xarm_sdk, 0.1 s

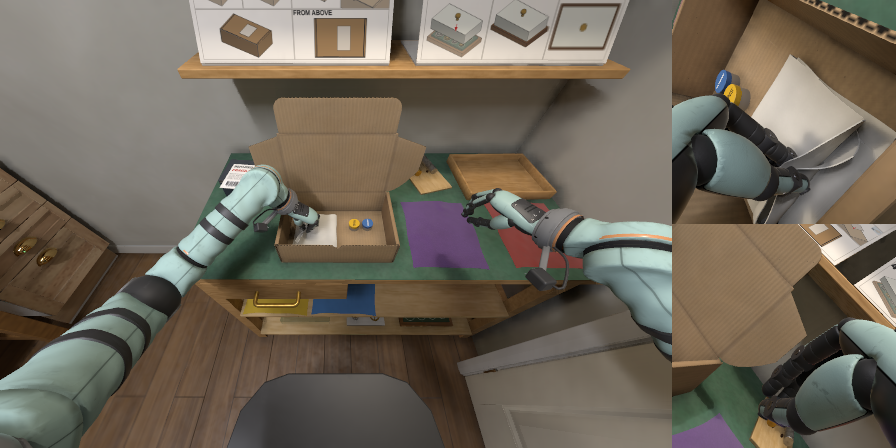R 437 -266 200, 45 21 -86, 78 37 50, 1, tips 12 33 104, 18 46 105, 3 47 105. L 537 83 28, 21 14 -97, 0 99 14, 0, tips 12 -34 106, 17 -44 106, 5 -43 107. Base. Head 0 43. Camera 154 -1 537, 62 0 -79, 0 -100 0
right.set_servo_cartesian([436.6, -266.2, 199.8, 149.9, 0.1, 115.5])
right.set_gripper_position(12)
right.move_thumb(12.2, 32.7, 104.4)
right.move_index(17.8, 46.4, 105.4)
right.move_middle(3.5, 46.5, 105.1)
left.set_servo_cartesian([536.8, 83.0, 27.5, 171.7, 12.0, 178.4])
left.set_gripper_position(0)
left.move_thumb(12.2, -33.9, 105.6)
left.move_index(17.0, -44.0, 106.0)
left.move_middle(4.6, -43.4, 106.7)
base.move(0.0, 0.0, 0.0)
head.move(-0.1, 43.0)

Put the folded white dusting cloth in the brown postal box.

right.set_servo_cartesian([436.6, -266.0, 199.9, 149.9, 0.2, 115.5])
right.set_gripper_position(9)
right.move_thumb(12.4, 33.2, 104.5)
right.move_index(17.6, 45.6, 105.4)
right.move_middle(3.5, 46.2, 105.5)
left.set_servo_cartesian([536.8, 83.2, 27.8, 171.4, 11.9, 178.4])
left.set_gripper_position(5)
left.move_thumb(14.6, -57.6, 95.8)
left.move_index(16.0, -28.0, 99.0)
left.move_middle(4.3, -33.8, 101.5)
base.move(0.0, -0.1, 0.0)
head.move(-0.2, 43.0)
